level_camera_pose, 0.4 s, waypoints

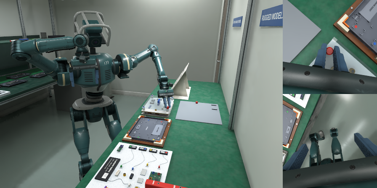R -286 271 978, 0 100 0, -89 0 -46, 110. L 192 540 1323, 14 81 -58, -97 -1 -24, 17. Base. Camera 616, 0 32 95, 100 0 0
R429568495500600500411500454110 L548635581514581442403499476017 B500500500

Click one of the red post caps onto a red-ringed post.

L548634581513581442403499476015
